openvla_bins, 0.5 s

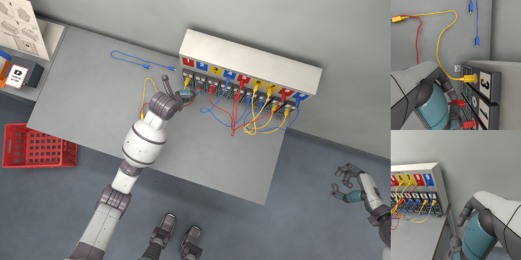R 505 183 1003, -56 -5 82, 38 -90 21, 13, tips 24 35 133, 26 82 135, 9 55 93. L 11 -162 1197, 84 -29 47, 47 -7 -88, 1, tips 23 -42 134, 27 -69 137, 9 -56 78. Base. Camera 1286, -1 -15 -99

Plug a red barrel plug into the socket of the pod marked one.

128 128 128 128 128 128 28 128 128 128 128 128 128 128 128 128 130 119 129 116 122 116 0 128 128 128 128 128 128 128 128 128 128 128 128
